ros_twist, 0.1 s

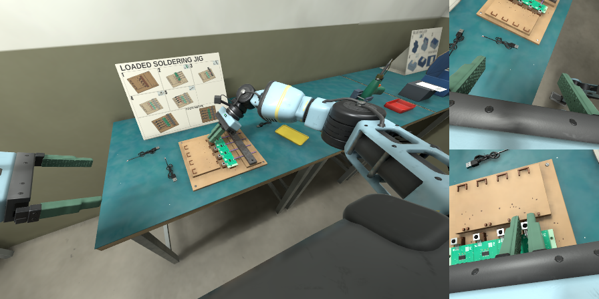R 651 -157 45, 0 71 -70, 100 1 0, 11. L 479 165 179, 21 -74 -64, -96 -27 0, 110. Base. Head -23 46. Camera 214 -31 448, 64 -27 -72, -38 -92 0

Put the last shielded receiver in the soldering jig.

right_twist: {linear: {x: 0.003, y: -0.005, z: -0.016}, angular: {x: 0.00, y: 0.00, z: 0.00}}
right_gripper: {position: 0.000}
left_twist: {linear: {x: 0.000, y: 0.000, z: 0.000}, angular: {x: 0.00, y: 0.00, z: 0.00}}
left_gripper: {position: 0.110}
cmd_vel: {linear: {x: 0.000, y: 0.000}, angular: {z: 0.00}}
head: {pan: 0.00, tilt: 0.00}
